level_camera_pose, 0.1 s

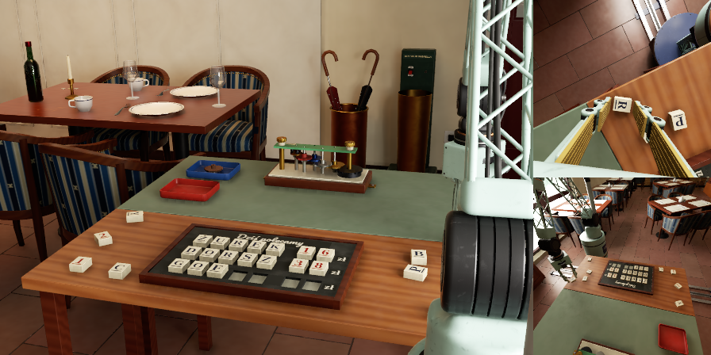R 443 646 1374, 0 100 -1, -78 0 -63, 56. Base. Camera 690, -1 33 94, 100 2 0
R611662594500600499422500437056 B500500500

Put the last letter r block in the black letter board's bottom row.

R611664594500600500422500438056
